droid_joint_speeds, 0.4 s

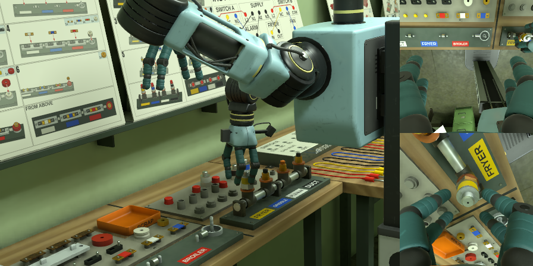R joints 86 31 -104 118 77 -74 -58, 367 -42 103, 4 7 -100, -84 54 0, 39, tips 18 -28 131, 19 28 131, -19 27 131, -19 -28 131. L joints 142 56 -110 118 -54 98 -30, 359 203 388, 0 0 -100, 0 -100 0, 112, tips 19 66 131, 19 -66 131, -19 -66 131, -19 66 131. Torso joints 735. Base. Camera -544 1279 597, 60 -77 -23, -79 -60 -5

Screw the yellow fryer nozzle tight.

[0.06, -0.02, -0.07, -0.01, 0.20, 0.04, -2.15, 0.65, 0.000, 0.000, 0.000, 0.000, 0.000, 0.000, 0.000, 0.000, 0.000, 0.000, 0.000, 0.000, 0.00, 0.00, 0.00, 0.01, -0.01, -0.01, 0.00, 0.00, 0.000, 0.000, 0.000, 0.000, 0.000, 0.000, 0.000, 0.000, 0.000, 0.000, 0.000, 0.000, 0.004, 0.000, 0.000, 0.000]
